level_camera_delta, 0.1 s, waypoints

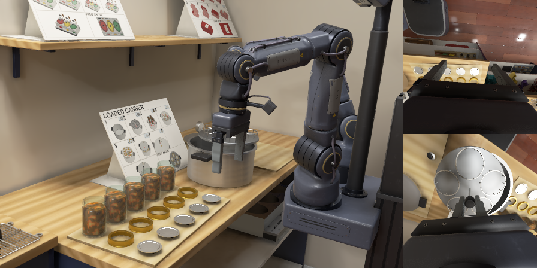R 139 356 1720, 1 100 0, 4 0 -100, 23. L 87 331 1025, 0 100 0, -49 0 -87, 110. Base. Camera 613, 2 25 97, 100 -7 0

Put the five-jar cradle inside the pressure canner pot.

R483499475500492501489 L500500500500500500500 B500500500
